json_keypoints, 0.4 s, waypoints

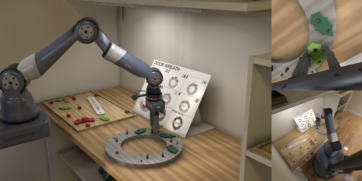R 562 -290 856, 0 0 -100, 30 95 0, 39. Base. Camera -245 -1414 1460, 51 80 -30, 84 -54 -3
{"arm": {"points": [562.9, -289.5, 976.4, 553.5, -317.8, 856.5, 571.2, -261.6, 856.3]}, "base": [0.0, 0.0, 0.000]}

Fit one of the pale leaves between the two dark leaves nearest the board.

{"arm": {"points": [563.3, -289.1, 966.0, 555.3, -312.5, 846.0, 570.6, -265.7, 846.0]}, "base": [0.5, 0.3, 0.000]}
